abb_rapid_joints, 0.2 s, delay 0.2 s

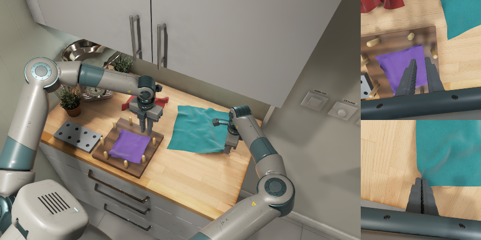R joints 109 37 -115 79 -73 80 -60, 704 -300 52, 0 0 -100, 99 13 0, 2. L joints 120 17 -116 92 -59 76 64, 600 54 115, -5 0 -100, 0 -100 0, 20. Torso joints 651. Base. Camera 15 -303 1092, 57 20 -79, 40 -91 6
T_ROB_R: MoveAbsJ [109.1,37.3,-114.9,79.3,-72.8,80.3,-60.3], vmax, fine, tool0;
T_ROB_R: g_MoveTo 2.1;
T_ROB_L: MoveAbsJ [119.7,17.4,-116.0,92.3,-58.6,75.7,63.6], vmax, fine, tool0;
T_ROB_L: g_MoveTo 20.0;
Set_torso [651.3];
Set_base [0.0,0.0,0.0];

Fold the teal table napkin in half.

T_ROB_R: MoveAbsJ [113.6,47.5,-117.9,94.1,-75.0,79.0,-49.8], vmax, fine, tool0;
T_ROB_R: g_MoveTo 3.4;
T_ROB_L: MoveAbsJ [119.8,17.3,-116.0,92.2,-58.6,75.8,63.5], vmax, fine, tool0;
Set_torso [650.0];
Set_base [0.0,0.1,0.0];
